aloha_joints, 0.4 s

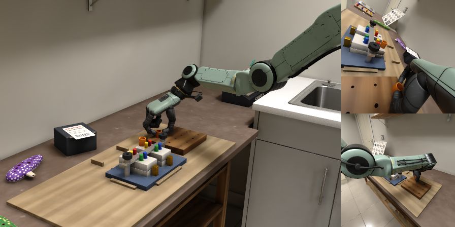R joints -2 40 44 40 -71 -77, 733 161 846, 3 7 -100, 34 94 7, 11, tips 22 34 129, 24 75 131, 8 53 89, -13 49 80. Torso joints 713. Base. Camera -459 1140 1477, 71 -62 -33, -64 -76 5
[-0.038, 0.693, 0.771, 0.702, -1.234, -1.348, 0.10, 0.022, 0.034, 0.129, 0.024, 0.075, 0.131, 0.008, 0.053, 0.089, -0.013, 0.049, 0.080, 0.713, 0.000, 0.000, 0.000]

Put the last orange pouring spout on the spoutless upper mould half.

[-0.038, 0.693, 0.770, 0.701, -1.233, -1.349, 0.00, 0.023, 0.039, 0.127, 0.025, 0.068, 0.128, 0.008, 0.053, 0.085, -0.013, 0.049, 0.077, 0.713, 0.000, 0.000, 0.000]
